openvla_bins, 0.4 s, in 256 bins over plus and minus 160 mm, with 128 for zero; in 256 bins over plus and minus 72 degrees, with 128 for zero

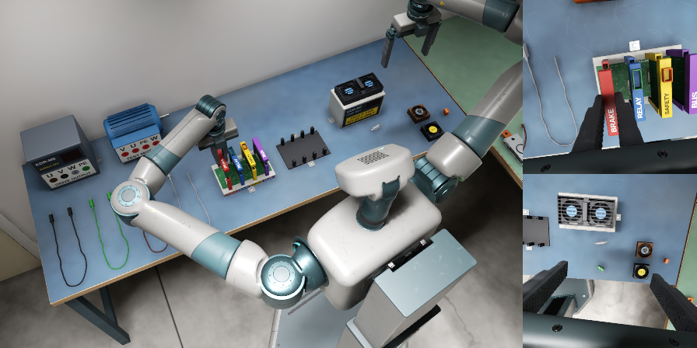R 446 -365 1501, 3 51 86, 94 -30 14, 128. L -132 -51 1591, 4 50 86, 92 -36 17, 17. Base. Camera 1478, -3 -51 -86

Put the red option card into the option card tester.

128 128 128 128 128 128 255 129 138 144 128 128 128 0 128 128 128
